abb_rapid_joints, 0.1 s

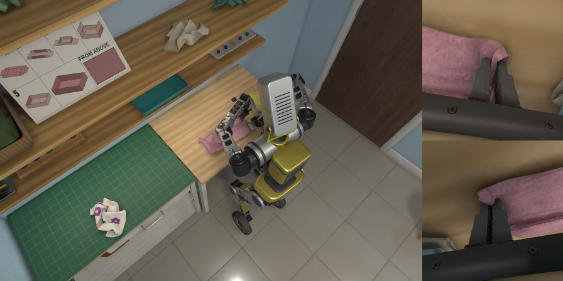R joints 83 40 -124 133 -148 72 -67, 337 -135 779, 42 3 -91, 3 100 4, 3. L joints 65 -16 -82 52 -118 86 64, 430 -138 777, 0 -1 -100, -5 -100 1, 8. Torso joints 376. Base. Camera -327 630 2303, 42 -28 -86, -59 -81 -3
T_ROB_R: MoveAbsJ [83.3,39.7,-124.2,133.0,-147.8,72.3,-66.9], vmax, fine, tool0;
T_ROB_R: g_MoveTo 3.4;
T_ROB_L: MoveAbsJ [64.8,-15.8,-82.3,52.5,-117.6,86.0,64.4], vmax, fine, tool0;
T_ROB_L: g_MoveTo 8.4;
Set_torso [376.0];
Set_base [0.0,0.0,0.0];

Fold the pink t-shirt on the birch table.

T_ROB_R: MoveAbsJ [83.2,39.7,-124.2,132.7,-147.6,72.0,-67.0], vmax, fine, tool0;
T_ROB_R: g_MoveTo 3.7;
T_ROB_L: MoveAbsJ [64.5,-15.5,-82.5,52.5,-117.7,85.9,64.4], vmax, fine, tool0;
T_ROB_L: g_MoveTo 8.6;
